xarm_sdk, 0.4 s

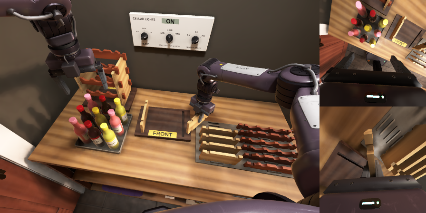R 522 -306 91, -17 6 -98, -86 -49 12, 12. L 531 143 392, 0 0 -100, 0 -100 0, 110. Base. Head -12 50. Camera 133 -17 725, 62 -13 -77, -21 -98 0
right.set_servo_cartesian([522.0, -305.6, 91.3, 173.2, 7.5, -61.2])
right.set_gripper_position(90)
left.set_servo_cartesian([531.0, 142.8, 391.8, -179.9, 0.1, 0.0])
left.set_gripper_position(850)
base.move(0.0, 0.0, 0.0)
head.move(-12.1, 50.1)

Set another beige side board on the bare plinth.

right.set_servo_cartesian([534.3, -276.1, 91.2, 170.9, 7.4, -44.8])
right.set_gripper_position(0)
left.set_servo_cartesian([531.0, 143.0, 392.0, -179.9, 0.0, 0.0])
head.move(-12.0, 50.1)
